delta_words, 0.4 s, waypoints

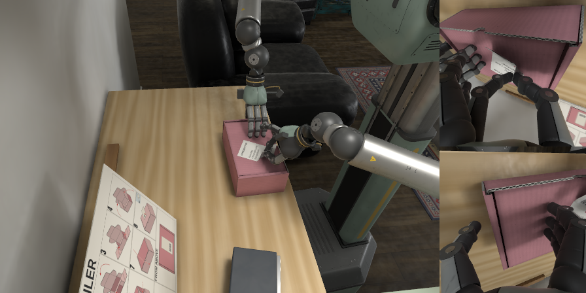R 136 766 852, 1 95 -32, 15 -31 -94, 103, tips 0 -61 145, 23 59 147, 0 60 147, -23 60 147. L 170 726 691, -47 79 39, -9 39 -91, 0, tips 0 7 145, 23 -77 145, 0 -5 146, -23 -78 145. Base. Camera 852, 2 72 70, 100 -3 0

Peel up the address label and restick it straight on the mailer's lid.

R down 15 away 5 tipaway 5 close 14t500500500i500491502m500491502r500488501 L left 4 up 3 near 1 tipaway 2 ccw 2 tipright 5t500478487i500499500m500531478r500499500 B501500500
